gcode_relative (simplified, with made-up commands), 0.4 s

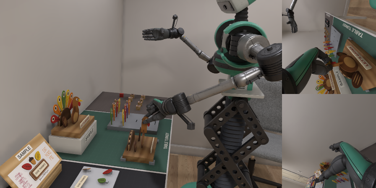R 470 -200 458, 16 99 -1, 99 -16 -5, 96, tips 15 -12 123, 21 106 124, 4 106 125, -13 107 122, -28 104 102. L 380 386 141, 77 0 -64, -3 100 -3, 0, tips 15 -41 124, 23 -53 125, 6 -54 125, -10 -39 58, -22 -42 51. Base. Camera 202 1407 589, 19 -93 -30, -98 -21 5

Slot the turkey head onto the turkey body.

T2 G91 G1 X0.1 Y-0.1 Z-4.2
